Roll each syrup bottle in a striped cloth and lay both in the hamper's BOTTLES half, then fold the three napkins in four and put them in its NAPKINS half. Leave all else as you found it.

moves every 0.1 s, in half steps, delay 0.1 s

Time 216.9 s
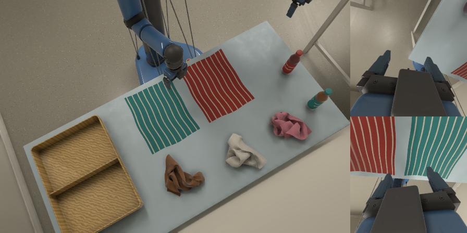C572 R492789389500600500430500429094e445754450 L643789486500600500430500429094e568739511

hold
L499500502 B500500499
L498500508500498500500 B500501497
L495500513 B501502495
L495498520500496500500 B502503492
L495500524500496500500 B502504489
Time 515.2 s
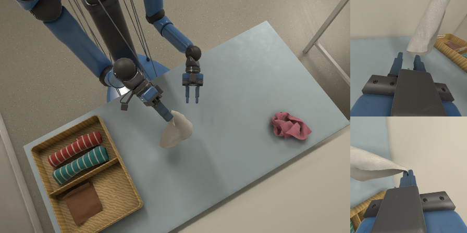C572 R489727321565547440535412468002e419767385 L510789360496519402400500505032e464786481

R499498502500478500500 L497496483496514503500
R497496501500478500500 L497496483496514503500
R497496501500476500500 L497498483495514502500
R499496502500476500500 L496496480496514500500
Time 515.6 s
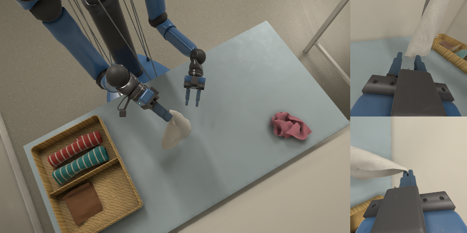C572 R489727322575547454540412476002e415766380 L509788356484516403401499516035e469786475

R498496504500478500500 L496496480496514500500
R496496503500478500500 L496496482495514502500
R496498503500478500500 L495496479496514503500
R499498502500478500500 L493498474497514501500
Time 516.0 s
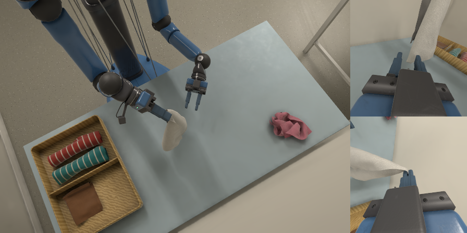C572 R489726322581547465543412482002e413765377 L509787352475513404403499525035e472786471

R499496502500476500500 L490498470496514500500
R497496501500476500500 L491496469495514502500
R496496503500476500500 L489496468496514503500
R498498504500476500500 L488498470496514503500
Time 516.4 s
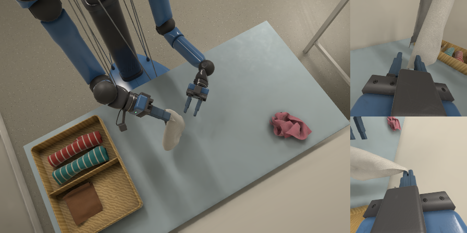C572 R488726322586547480546412490002e411763372 L507787345464509407407499536035e478785464

R497498501500478500500 L489498472495514502500
R499496502500480500500 L491498473496512500500
R498496504500484500500 L491496478497510501500
R498498504500486500500 L494496486497508501500
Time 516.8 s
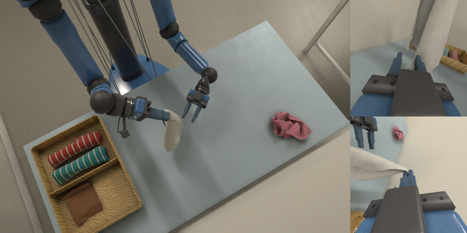C572 R488725323588547495547412497002e410761368 L505786339455506411411499545035e483783456

L496498494
L498500499500502500500
hold
L502498501
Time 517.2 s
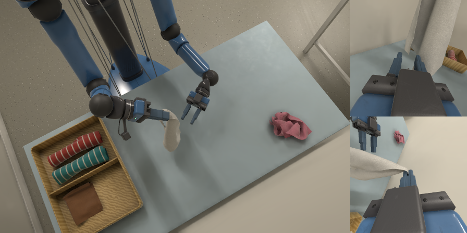C572 R488725323588547499547412500002e409760366 L504786337452505412412499548035e485782453

hold
hold
hold
hold
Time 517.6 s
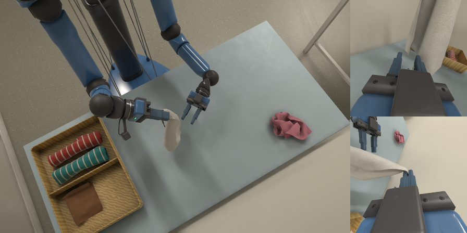C572 R488725323588547499547412499002e409760367 L504786337452505412412499548035e485782453

hold
hold
hold
hold
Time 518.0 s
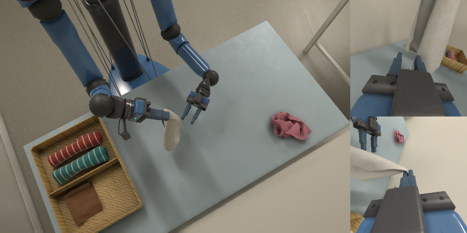C572 R488725323588547499547412499002e409760367 L504786337452505412412499548035e485782453

hold
hold
hold
hold
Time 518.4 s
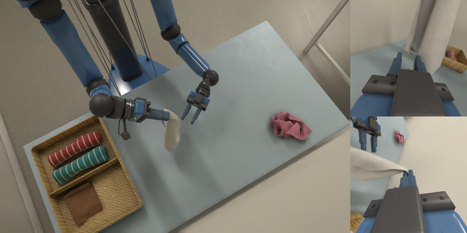C572 R488725323588547499547412499002e409760367 L504786337452505412412499548035e485782453

hold
hold
hold
L493504492504494496497
L488508483506488492495
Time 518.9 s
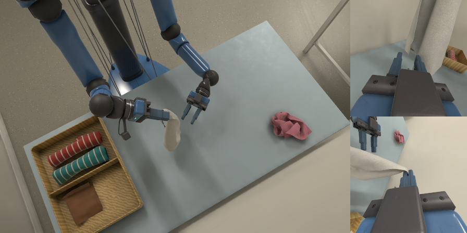C572 R488725323588547499547412499002e409760367 L504787337454507411411499546035e484783454

L481510475507484490500
L479510471510484489500
L479512471510484489497
L481510470507486490500
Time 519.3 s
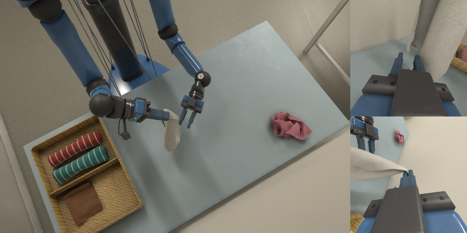C572 R488725323588547499547412499002e409760367 L499789330466516407407504535028e480783454

L485508472503492495500
L488506474
L490506475
L490504475
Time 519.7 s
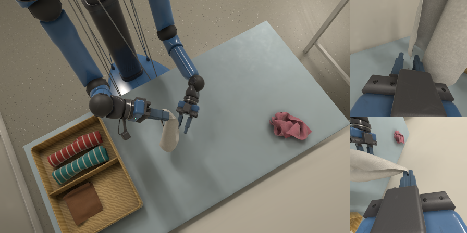C572 R488725323588547499547412499002e409760367 L497791325469518407405506532028e480783453

L493502479
L496502485
L497500492
hold
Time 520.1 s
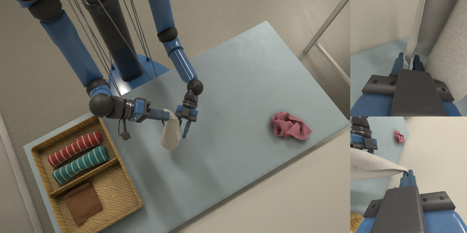C572 R488725323588547499547412499002e409760367 L496791321469518407405506532028e481782449

hold
L500500500500500500490
L500500500
hold
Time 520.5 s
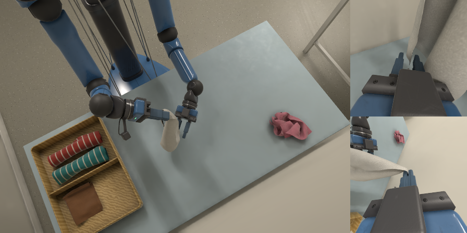C572 R488725323588547499547412499002e409760367 L495791321469518407405506532027e481782449

hold
L499498502500500500491
hold
hold
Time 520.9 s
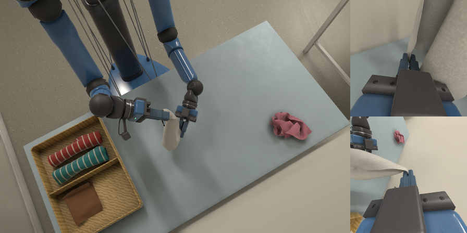C572 R488725323588547499547412499002e409760367 L495791321469518407405506532008e481782449

L500500500500500500495
hold
hold
hold
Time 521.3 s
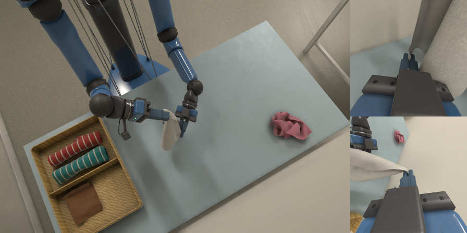C572 R488725323588547499547412499002e409760367 L495791321469518407405505532005e481782449

hold
hold
hold
hold
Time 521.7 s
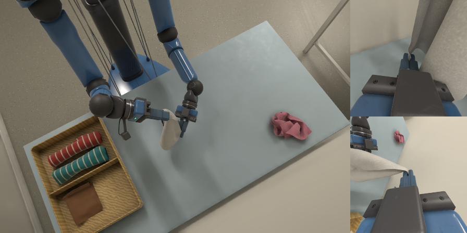C572 R488725323588547499547412499002e409760367 L495791321469518407405506532005e481782449

hold
hold
hold
hold
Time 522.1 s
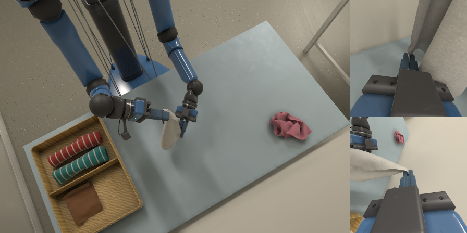C572 R488725323588547499547412499002e409760367 L495791321469518407405505532005e481782449

hold
hold
hold
hold
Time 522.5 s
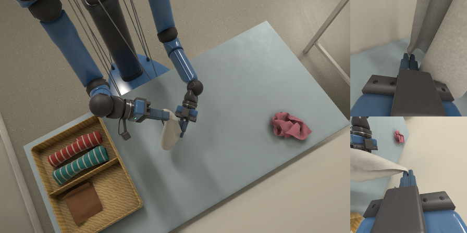C572 R488725323588547499547412499002e409760367 L495791321469518407405505532005e481782449

hold
hold
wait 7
L502500501501500498500
R498500499503500499500 L504498504502498492500
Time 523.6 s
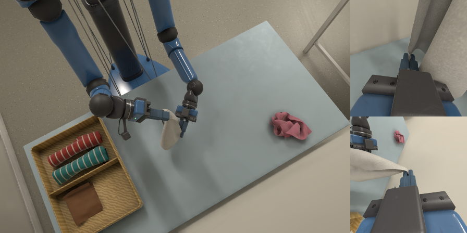C572 R488725323588547499547412499002e409760367 L495791321469518407405505532005e481782449

R496502498 L507494508502496483500
R494502499504502497500 L512492511502496479500
R492502498504502497500 L516488513502496474500
R492502498505502498500 L519488516501494471500
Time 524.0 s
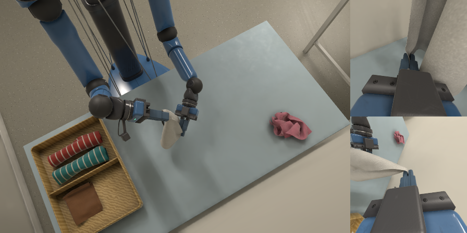C572 R487725323589546499546411497002e409760367 L497790322473522406406515530005e480782450

R493504496506502496500 L520486519502494470500
R491504496506502496500 L523484521503494468500
R488506496506502496500 L525482522502494465500
R488508496506502496500 L525480522502492465500
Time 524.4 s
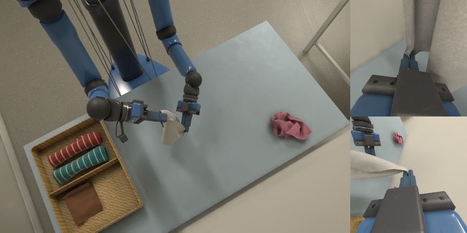C572 R485726322590544500544410492002e406762367 L503787327485530406412539527005e479783454

R488506496506502496500 L524478519502492465500
R489506495506502496500 L524478519502494465500
R489510495506504496500 L526478520504494466500
R487518495509504496500 L528470521504494466500
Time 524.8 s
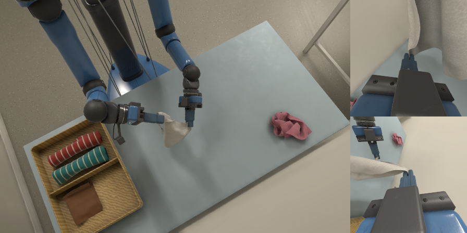C572 R483728321591542500541410488002e404763368 L507783331497533406422559524001e477784456

R485524495510504494500 L528460521502494465500
R483532494513504493500 L531452522502492465500
R480540495513504493500 L533446523502492465500
R479546494513506493500 L533442523503492463500
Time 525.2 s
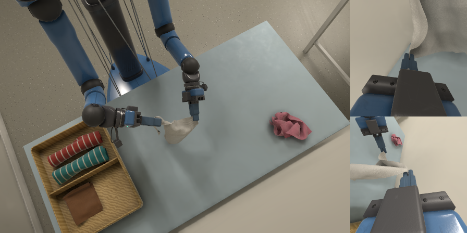C572 R479734319593537501536410478002e399768372 L515773336512535407442578521001e477784458

R480548495513506493500 L533440523501492462500
R483548494513504493500 L529440522501494462500
R485548495513504493500 L529442519503494463500
R487548495512506495500 L524446514503492463500
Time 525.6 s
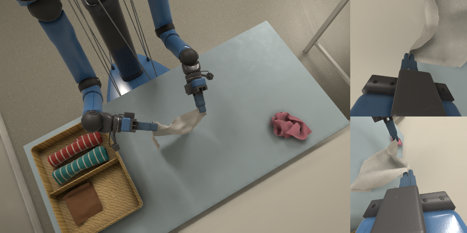C572 R475744318595533500531410469002e395772377 L521762341525531408462590520001e477784457

R490542497512504495500 L517454511504492466500
R498536499509504496500 L509462504509494469500
R505534503507504495500 L503470499514494471500
R513532506507504495500 L500474496518494473500
